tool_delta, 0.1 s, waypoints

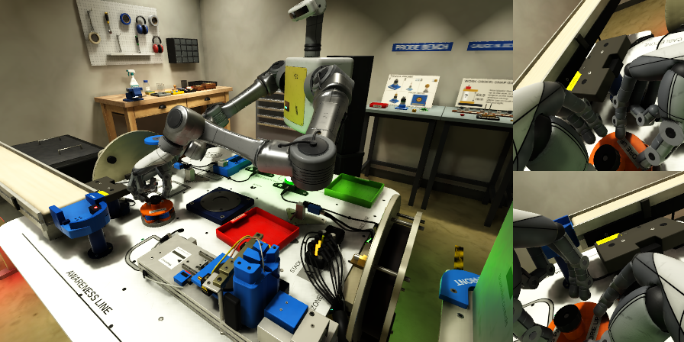R -309 393 709, 33 61 -72, -91 1 -41, 16, tips 15 28 134, 17 74 135, 7 47 80, -11 43 71. L -295 367 677, 1 100 0, 97 -1 24, 46, tips 13 -20 134, 26 -82 136, 6 -83 136, -11 -44 71. Base. Camera 450, 0 40 92, 100 0 0

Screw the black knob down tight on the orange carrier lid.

R490502506500499500505t499495501i500499500m500500499r500500500 L499499511500500500493t500499500i500502500m500503500r500501500 B500500499
